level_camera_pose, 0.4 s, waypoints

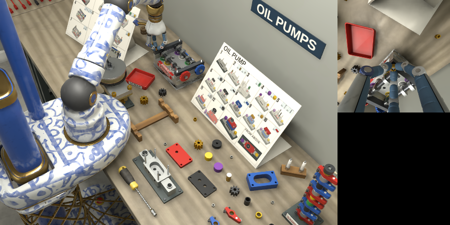R -52 1118 1403, 0 100 -1, 71 0 70, 9, tips 0 -13 147, 10 6 146, -10 6 146. Base. Camera 1236, 0 74 67, 100 -1 0
R487779601500600499571500570009t500500500i500500500m500500500 B500500500

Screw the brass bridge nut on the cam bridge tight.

R487779601500600499533501594014t500497499i503502499m497502500
